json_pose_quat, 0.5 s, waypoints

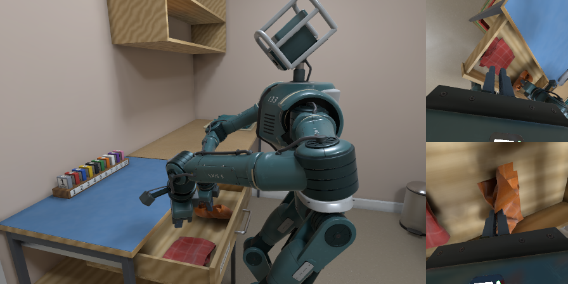R 343 -20 760, -8 -33 -94, -19 -92 34, 5. L 400 306 903, 19 -39 -90, 26 -87 43, 10. Base. Camera 247 928 1303, 8 -96 -27, -100 -8 -2
{"right": {"position": [0.343, -0.020, 0.760], "rotation": [0.172, 0.980, -0.100, -0.021], "gripper": 0.005}, "left": {"position": [0.400, 0.306, 0.903], "rotation": [0.212, 0.964, 0.149, 0.066], "gripper": 0.010}, "base": [0.000, 0.000, 0.000]}

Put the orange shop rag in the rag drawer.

{"right": {"position": [0.351, 0.022, 0.722], "rotation": [0.172, 0.980, -0.097, -0.020], "gripper": 0.004}}
